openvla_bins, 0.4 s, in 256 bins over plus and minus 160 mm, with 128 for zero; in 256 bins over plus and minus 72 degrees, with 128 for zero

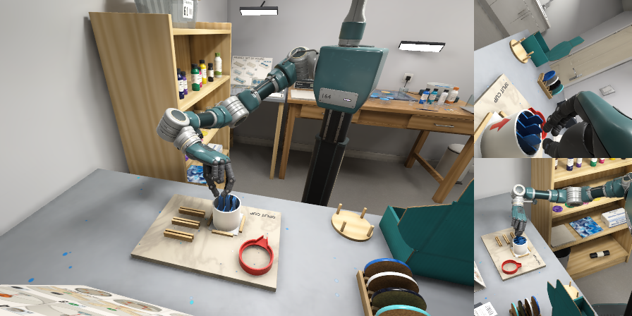R -44 89 583, 14 99 3, 93 -13 -33, 7, tips 14 35 124, 23 56 126, 7 58 125, -10 43 56, -22 42 50. Base. Camera 1363, 3 -86 -50

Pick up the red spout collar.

156 141 97 135 146 148 157 128 110 128 128 146 128 128 146 128 128 127 132 128 127 132 128 128 128
